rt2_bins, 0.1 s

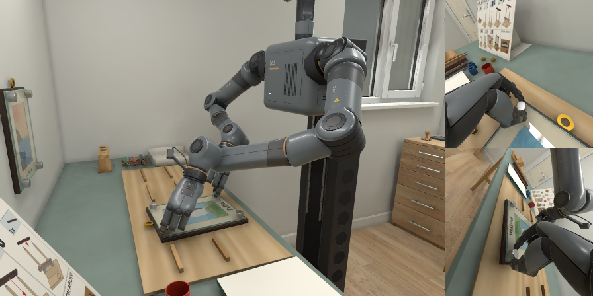R 386 6 47, 37 -8 -92, 43 90 10, 9, tips 17 29 123, 25 66 125, 6 44 75, -13 40 66. L 591 187 44, 27 -25 -93, -47 -88 9, 9, tips 17 -29 124, 25 -65 125, 6 -44 75, -13 -40 66. Base. Camera 735 886 425, -38 -89 -23, -92 39 0

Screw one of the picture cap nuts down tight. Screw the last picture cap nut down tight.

0 128 128 128 129 133 112 255 128 132 127 127 124 127 128 128 127 128 128 127 128 128 128 132 133 112 255 129 125 126 128 131 126 128 128 126 128 128 127 128 128 128
